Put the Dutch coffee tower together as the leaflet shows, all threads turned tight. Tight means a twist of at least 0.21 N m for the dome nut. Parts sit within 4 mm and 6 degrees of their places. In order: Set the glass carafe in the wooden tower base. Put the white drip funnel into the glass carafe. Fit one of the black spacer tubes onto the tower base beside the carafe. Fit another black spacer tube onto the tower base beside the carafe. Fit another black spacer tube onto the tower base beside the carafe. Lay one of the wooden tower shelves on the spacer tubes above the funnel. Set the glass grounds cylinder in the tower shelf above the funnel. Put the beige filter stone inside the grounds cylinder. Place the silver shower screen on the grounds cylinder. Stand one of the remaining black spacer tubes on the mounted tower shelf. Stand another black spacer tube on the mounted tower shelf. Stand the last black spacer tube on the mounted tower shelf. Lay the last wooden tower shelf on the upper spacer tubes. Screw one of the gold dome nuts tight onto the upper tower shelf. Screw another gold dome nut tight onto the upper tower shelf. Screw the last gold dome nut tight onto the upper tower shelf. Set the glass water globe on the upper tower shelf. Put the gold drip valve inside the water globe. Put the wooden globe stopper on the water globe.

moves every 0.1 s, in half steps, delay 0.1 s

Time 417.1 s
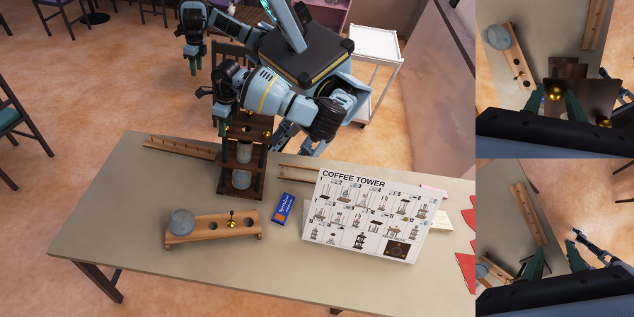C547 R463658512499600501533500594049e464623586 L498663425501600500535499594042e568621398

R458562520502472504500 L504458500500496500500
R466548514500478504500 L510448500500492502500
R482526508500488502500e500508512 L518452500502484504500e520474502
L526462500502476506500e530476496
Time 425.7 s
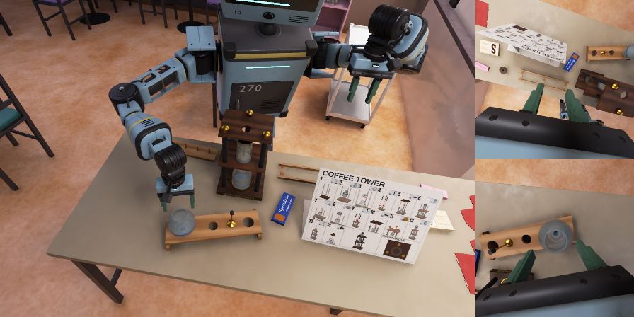C547 R461702371502599486401500484080e413645441 L598620416498599486401500510042e649606464

R500550494
R500548494
R500536494
R500522496
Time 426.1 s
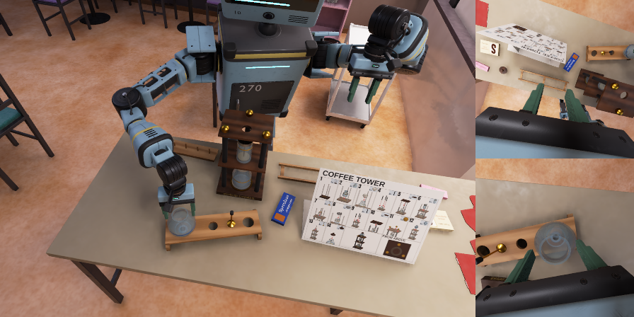C547 R460713370502599486401500484080e415649440 L598620416498599486401500510042e649606464

R500510498
hold
hold
R500500500500500500472
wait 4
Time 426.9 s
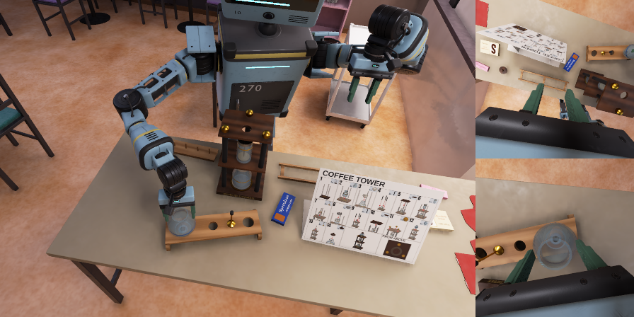C547 R460715369502599486401500484080e416650440 L598620416498599486401500510042e649606464

hold
hold
hold
R500504500
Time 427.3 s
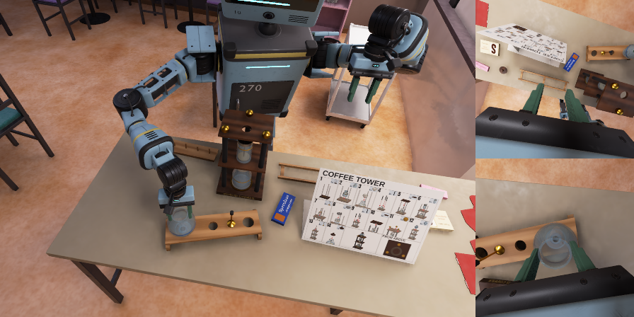C547 R460714369502599486401500484058e416650440 L598620416498599486401500510042e649606464

R500496500
R500484500
R500462500500500498490
R500446500e494472500
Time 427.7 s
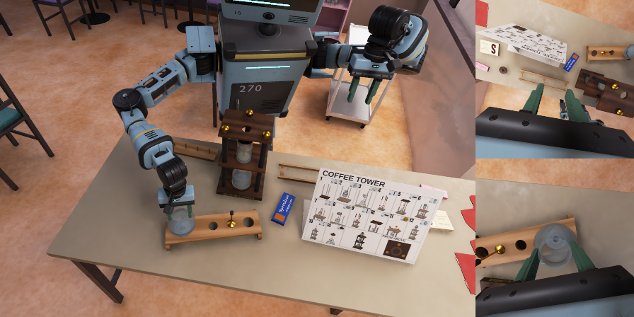C547 R460712369502599486401500484058e415650440 L598620416498599486401500510042e649606464

R500454500
R500470500
R500486500
hold
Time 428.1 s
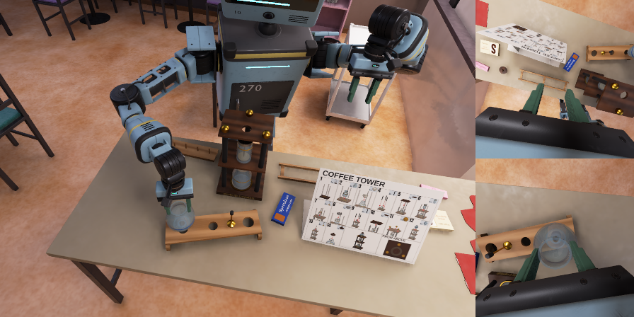C547 R460704369503599486401500484058e414645440 L598620416498599486401500510042e649606464

hold
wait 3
R502500500
hold
hold
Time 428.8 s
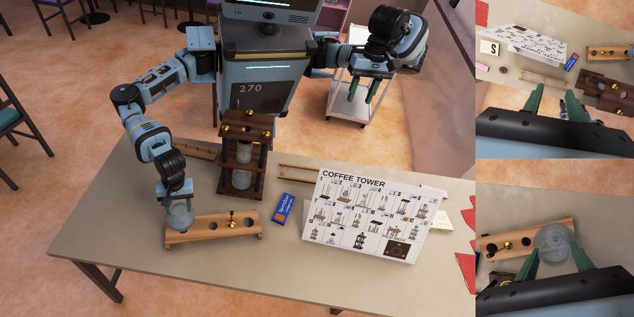C547 R461704369503599486401500484058e414645440 L598620416498599486401500510042e649606464

hold
R508488506
R516472512500496500500
R530448522500492502500
R542430532500492500500
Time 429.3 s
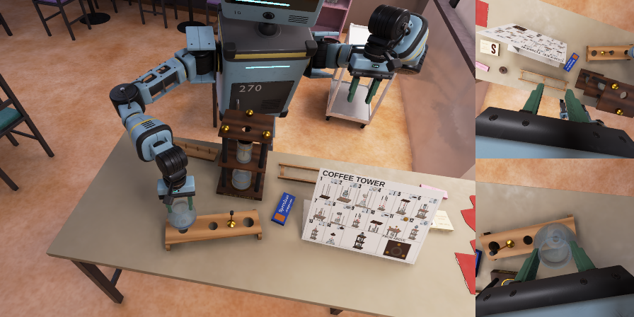C547 R462701370503599486401500483058e414644440 L598620416498599486401500510042e649606464

R548420538500490500500
R550418540500488500500
R552416538500488500500
R550416538500488500500
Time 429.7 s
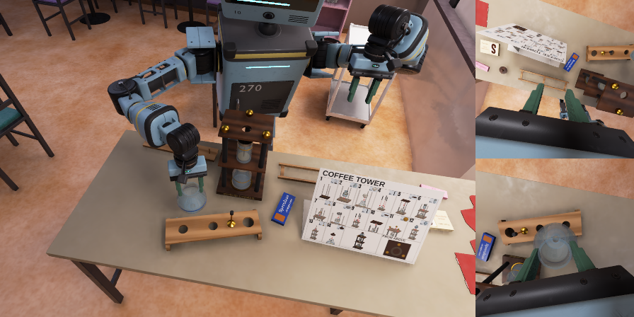C547 R472685378503599486403500475058e415639439 L598620416498599486401500510042e649606464

R550416540500488500500
R552418540500490500500
R552416540500490500500e526460482
R552416540500488500500e530456482
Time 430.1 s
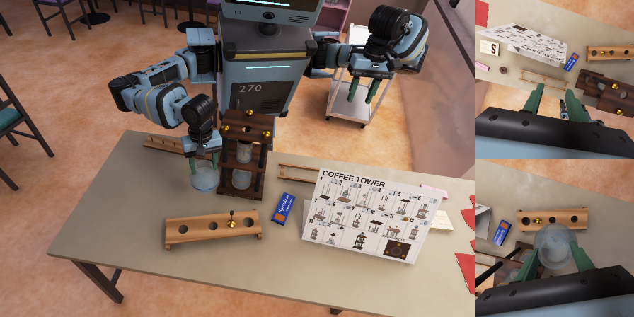C547 R484666387504599486406500467058e419632435 L598620416498599486401500510042e649606464

R552416538500488500500e532446484
R552416538502488500500e532432490
R550416540502488500500e532426496
R552416540500488500500e536418502
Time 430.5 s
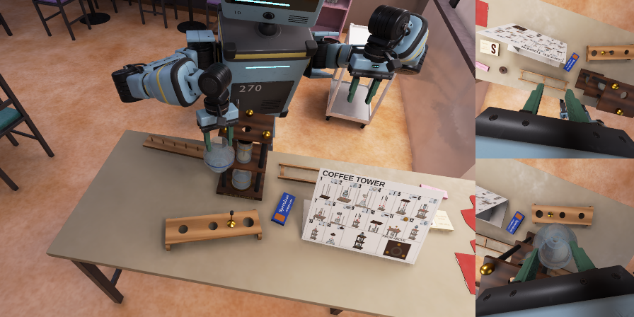C547 R495648396505599488409500459058e426620432 L598620416498599487401500510042e649607464

R550422542500488500500e536428504
R550426544498490498500e534432508
R546446552500490498500e526440514 Le500496502
R540472566500488500500e520460510
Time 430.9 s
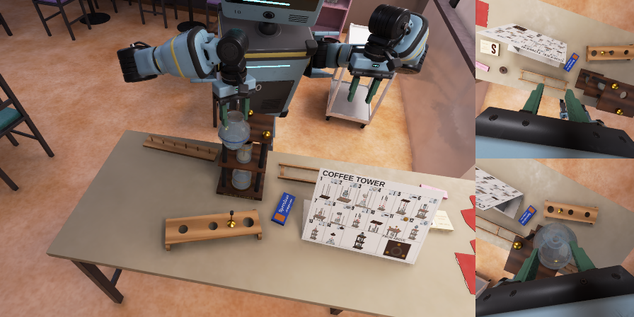C547 R507630405507599488413500451058e434603433 L598620416498599486401500510042e649606464

R533494580500488500500e514480504
R529510586500488500500e506486504
R522516574500492500500
R516514552500494500500
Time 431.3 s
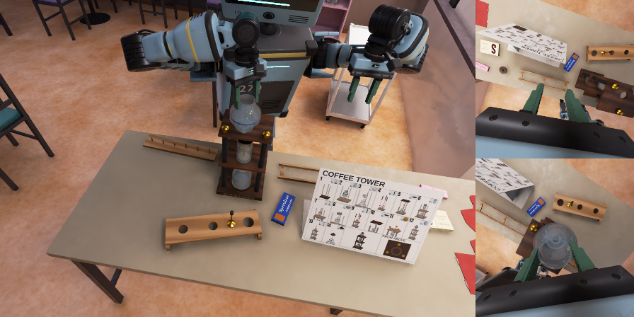C547 R515628422508599488418500443057e437597435 L598620416498599486401500510042e649606464

R508510526
R502502508
hold
hold
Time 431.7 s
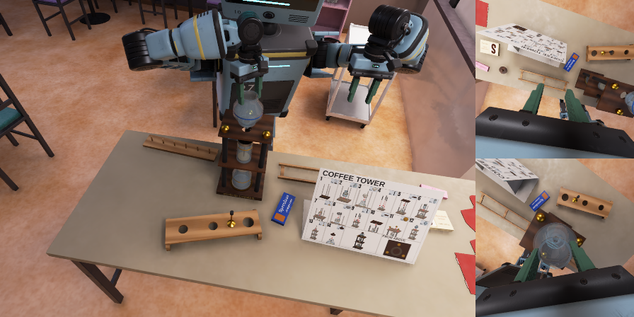C547 R517630429508599488419500441057e438596434 L598620416498599486401500510042e649606464

hold
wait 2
R500500500
R502502502
R502504502
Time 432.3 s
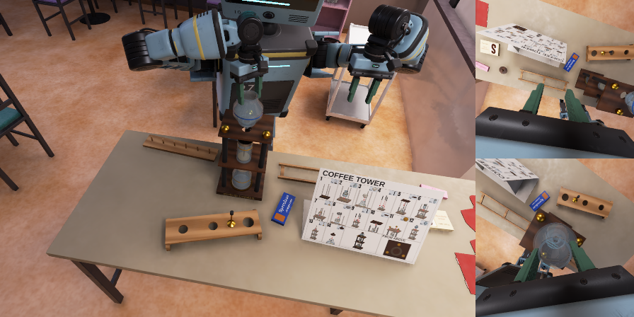C547 R517630429508599489419500441057e438597434 L598620416498599486401500510042e649606465

R502506502
R502508502
R500508500
R500508500
